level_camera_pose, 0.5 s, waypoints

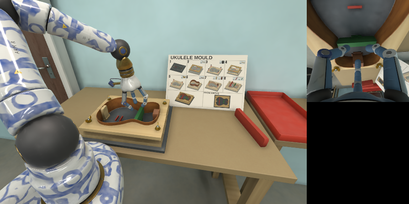R -95 351 573, 13 99 4, 69 -12 72, 45, tips 0 -30 146, 26 15 146, -26 15 146. Base. Camera 463, -2 51 86, 100 4 0
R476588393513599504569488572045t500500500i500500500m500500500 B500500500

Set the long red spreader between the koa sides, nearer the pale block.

R476585393513599504569488572026t500511498i487493497m512493497
